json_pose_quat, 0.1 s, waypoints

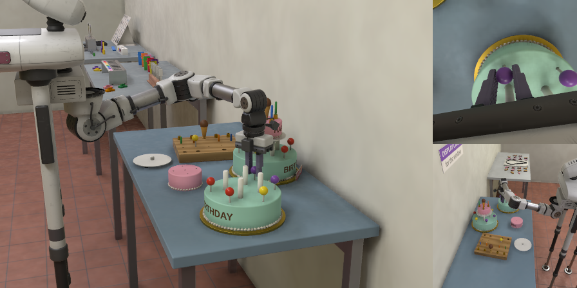R 722 -278 114, 3 0 -100, 56 -83 2, 24. Base. Camera 147 -1759 709, 28 91 -30, 96 -29 0
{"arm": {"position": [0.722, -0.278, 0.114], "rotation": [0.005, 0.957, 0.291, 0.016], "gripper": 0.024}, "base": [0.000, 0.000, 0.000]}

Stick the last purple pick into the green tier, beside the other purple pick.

{"arm": {"position": [0.723, -0.278, 0.113], "rotation": [0.002, 0.957, 0.291, 0.013], "gripper": 0.040}}
